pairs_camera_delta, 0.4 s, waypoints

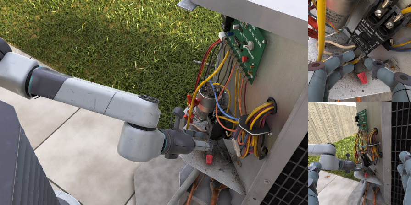R 124 201 450, 9 -72 69, 99 15 3, 126, tips 0 -75 146, 12 74 147, -12 74 147. L 132 103 840, 72 8 69, 67 19 -72, 17, tips 0 17 145, 12 -17 147, -12 -17 147. Camera 929, 0 -64 -77

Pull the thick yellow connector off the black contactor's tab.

R: position x=+0 y=+0 z=+0 | L: position x=+3 y=+2 z=+3 rotation rx=-0.2 ry=+0.1 rz=+0.0 grip=-14 thumb thumb_x=+0 thumb_y=-8 thumb_z=+0 index index_x=+0 index_y=+8 index_z=+0 middle middle_x=+0 middle_y=+7 middle_z=+0
